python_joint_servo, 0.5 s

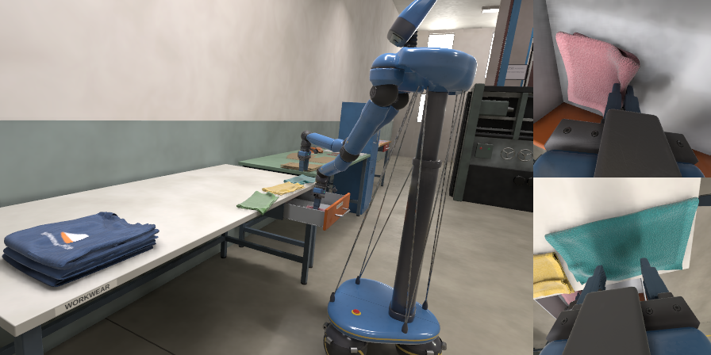R joints 11 35 66 0 -100 -7, 628 -319 886, 0 0 -100, -6 -100 0, 60. L joints -46 32 35 -11 -78 49, 432 -81 703, 0 27 -96, 0 -96 -27, 9. Torso joints 702. Base. Camera -183 1731 1266, 46 -86 -20, -87 -48 7
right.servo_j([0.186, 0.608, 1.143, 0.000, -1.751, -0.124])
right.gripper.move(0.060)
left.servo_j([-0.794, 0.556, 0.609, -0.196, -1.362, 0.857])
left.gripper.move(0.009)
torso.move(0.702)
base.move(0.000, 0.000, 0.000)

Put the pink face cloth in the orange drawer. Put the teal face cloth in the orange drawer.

right.servo_j([0.183, 0.633, 1.093, 0.001, -1.724, -0.138])
left.servo_j([-0.800, 0.584, 0.552, -0.199, -1.342, 0.867])
left.gripper.move(0.005)
